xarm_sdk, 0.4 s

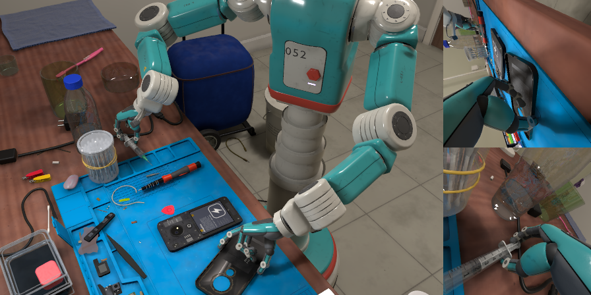R 330 -313 12, 14 0 -99, 1 -100 0, 24, tips 10 13 82, 15 44 82, 4 50 83, -6 27 39, -14 26 35. L 499 56 8, 63 -7 -78, 23 97 9, 40, tips 10 -4 82, 13 -23 71, 2 -85 80, -6 -20 52, -12 -21 48. Camera 867 194 608, -67 -34 -66, -45 89 0
right.set_servo_cartesian([330.2, -313.2, 12.3, 179.8, -8.2, 0.8])
right.set_gripper_position(319)
right.move_thumb(10.0, 13.2, 82.0)
right.move_index(15.3, 43.7, 82.2)
right.move_middle(4.1, 50.0, 82.5)
right.move_ring(-6.4, 27.1, 38.7)
right.move_little(-13.8, 26.4, 35.3)
left.set_servo_cartesian([498.6, 55.6, 8.4, 173.4, 38.7, 162.8])
left.set_gripper_position(536)
left.move_thumb(9.5, -4.3, 81.9)
left.move_index(13.2, -23.4, 70.6)
left.move_middle(2.0, -84.8, 79.5)
left.move_ring(-5.7, -20.0, 51.5)
left.move_little(-12.3, -20.7, 47.9)

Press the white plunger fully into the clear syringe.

right.set_servo_cartesian([330.4, -313.2, 12.2, 179.8, -8.2, 0.8])
right.set_gripper_position(119)
right.move_thumb(10.0, 20.9, 80.6)
right.move_index(15.5, 42.9, 81.4)
right.move_middle(4.1, 43.3, 80.9)
right.move_ring(-6.5, 27.2, 38.4)
right.move_little(-13.4, 26.4, 35.4)
left.set_servo_cartesian([498.6, 55.4, 8.0, 173.3, 38.7, 162.6])
left.set_gripper_position(336)
left.move_thumb(11.5, -11.2, 81.9)
left.move_index(13.2, -23.5, 70.6)
left.move_middle(2.5, -81.9, 81.0)
left.move_ring(-5.8, -20.1, 51.6)
left.move_little(-11.3, -20.9, 47.6)
